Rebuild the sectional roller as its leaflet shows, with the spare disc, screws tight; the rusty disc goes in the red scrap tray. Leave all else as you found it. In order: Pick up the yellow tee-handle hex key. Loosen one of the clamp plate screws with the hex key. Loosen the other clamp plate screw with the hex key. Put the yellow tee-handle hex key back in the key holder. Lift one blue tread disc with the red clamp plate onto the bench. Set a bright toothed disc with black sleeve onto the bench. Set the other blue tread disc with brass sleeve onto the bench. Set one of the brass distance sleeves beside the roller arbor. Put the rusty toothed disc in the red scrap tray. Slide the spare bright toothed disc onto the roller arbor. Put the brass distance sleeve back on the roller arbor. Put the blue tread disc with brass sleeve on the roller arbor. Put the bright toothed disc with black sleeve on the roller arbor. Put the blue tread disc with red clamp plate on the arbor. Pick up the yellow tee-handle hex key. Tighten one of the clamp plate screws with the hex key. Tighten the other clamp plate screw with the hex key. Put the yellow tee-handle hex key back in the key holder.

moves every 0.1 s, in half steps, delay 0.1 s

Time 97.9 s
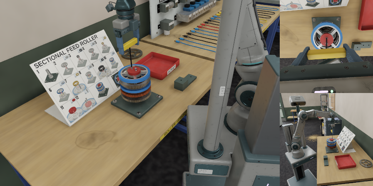C536 R486603468500600501531499595089e567536434

R502504496497388499500
R502504496498388501500
R503504498497388499500
R502504499497388499500
R502504499497388499500
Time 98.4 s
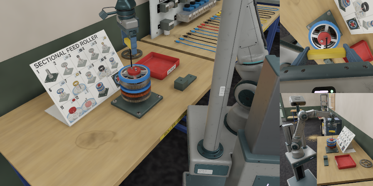C536 R487603468500600501442499581089e568536436

R503504498497388499500
R502504499497388499500
R503504501499388498500
R503504501497388499500
R503504501498388501500e504500510
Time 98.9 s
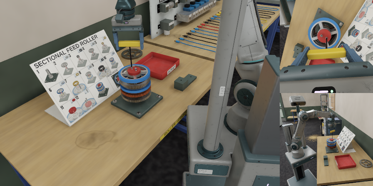C536 R487603468500600501400500491089e570537440

R503504501498388501500
R500504500500396500500
R500504500499434498500
hold
hold
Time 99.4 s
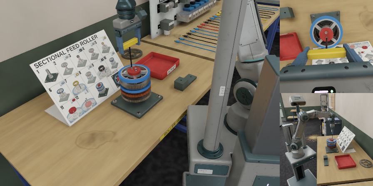C536 R487603468500600501438500422089e570537442

hold
R502492499
R502480499499506498500
R502482499500546500500
R500494500500588500500
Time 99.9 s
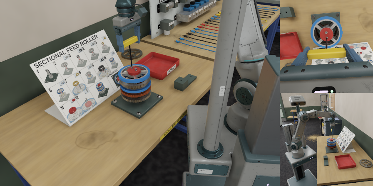C536 R487601468500600500427500431089e570537441

R502500499500606500500
R501502497500606500500
R501504497502592499500
R500504500501572497500
R500502500500540500500
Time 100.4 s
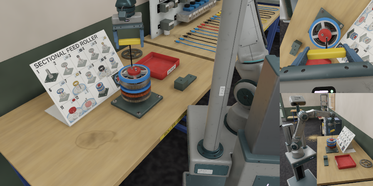C536 R487601468501600500401500512089e569537438

R500500500500514500500
hold
hold
R498502501
R497506502
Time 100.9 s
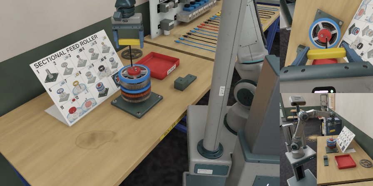C536 R487602468501600500402500518089e569537438

R498512501
R500514500500496500500
R500508500499476503500
R500506500498454501500
R499506503500444500500
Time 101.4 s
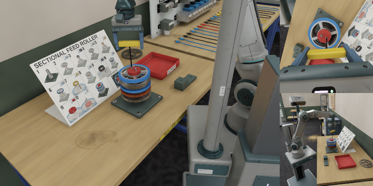C536 R487603468500600500400500501089e569537439

R499506503500446500500
R501506502498466501500
R500506500
hold
hold
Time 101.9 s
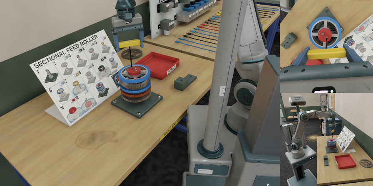C536 R487603468500600500403500476089e569537440

R500506500500500500500
R500504500
R501490502500502500500
R504472502500508500500
R517464508500532500500
R531470512500560500500
R538484516500578500500
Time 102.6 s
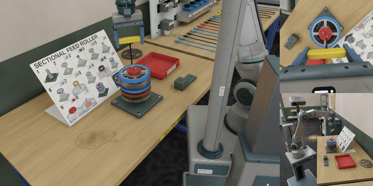C536 R489598470500600500400500493089e572536438

R544498518500586500500
R544508518499588498500
R544512518499590498500
R545514519501590497500
R545516519502590499500
